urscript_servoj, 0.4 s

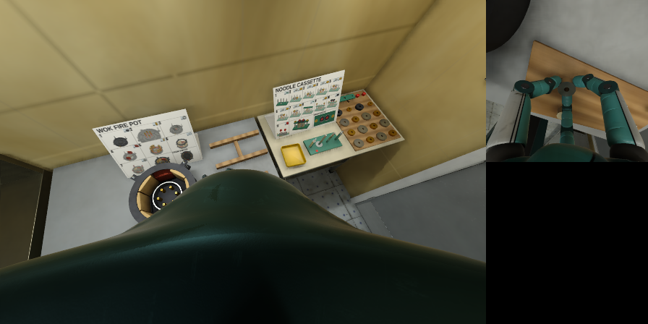R joints -9 -10 94 39 -91 80, 292 102 41, 0 0 -100, 30 -95 0, 22, tips 0 -19 152, 17 10 152, -16 10 152. Torso joints 839. Base. Camera 91 -1 911, 41 -1 -91, -2 -100 0
servoj([-0.1495, -0.1684, 1.6451, 0.6866, -1.5936, 1.3912])
rq_move(217)
set_thumb([0.000, -0.019, 0.152])
set_index([0.017, 0.010, 0.152])
set_middle([-0.016, 0.010, 0.152])
set_torso([0.839])
set_base([0.000, 0.000, 0.0000])

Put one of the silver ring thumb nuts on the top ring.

servoj([-0.1611, -0.1782, 1.9679, 0.7069, -1.8113, 1.5762])
rq_move(242)
set_thumb([0.000, 0.008, 0.135])
set_index([-0.015, -0.009, 0.127])
set_middle([0.014, -0.008, 0.128])
set_base([0.000, 0.000, 0.0003])
